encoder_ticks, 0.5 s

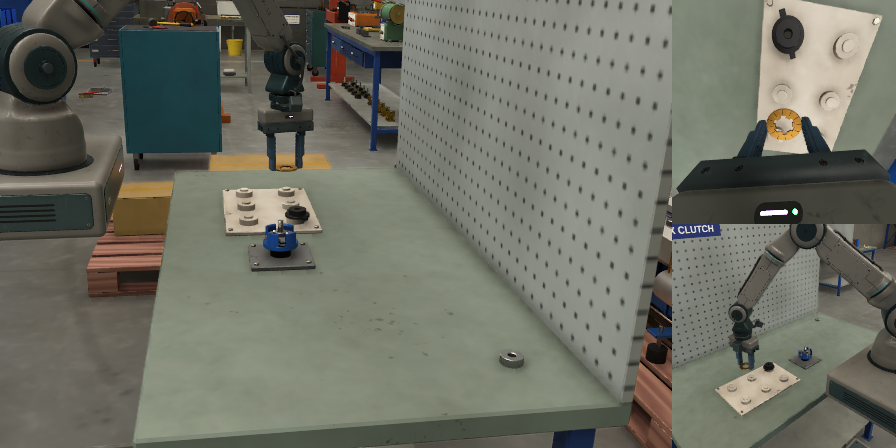R joints -33 45 1 100 -2 35 -66, 500 298 100, 1 0 -100, -98 -21 -1, 49. Torso joints 562. Base. Camera 316 -1242 498, 18 93 -33, 98 -18 2
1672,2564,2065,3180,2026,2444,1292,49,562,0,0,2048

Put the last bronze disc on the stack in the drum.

1810,2485,2065,3364,2020,2343,1227,40,562,0,0,2048
